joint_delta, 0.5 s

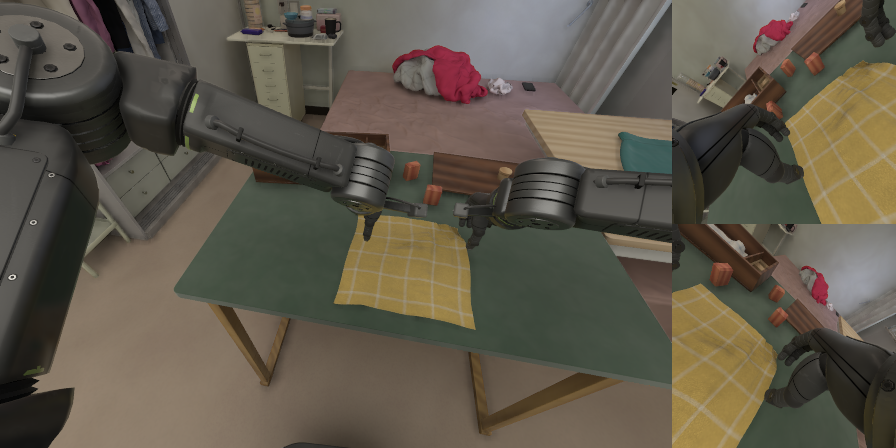R joints 116 56 -119 125 59 -67 83, 502 -208 96, 1 0 -100, 99 -11 1, 43, tips 12 12 105, 20 67 105, 5 67 105, -8 34 55, -18 33 50. L joints 116 14 -117 108 69 -62 96, 506 -23 97, -1 0 -100, -99 10 1, 43, tips 12 -11 105, 20 -67 105, 5 -67 105, -8 -34 56, -18 -33 50. Torso joints 569. Base. Camera 134 6 480, 69 6 -72, 9 -100 0

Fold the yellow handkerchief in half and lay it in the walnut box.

R499504501514498493509501t500500500i500499500m500499500r500500500l500500500 L492497498485494507488500t500500500m500500500r500500500l501500499 B500500500
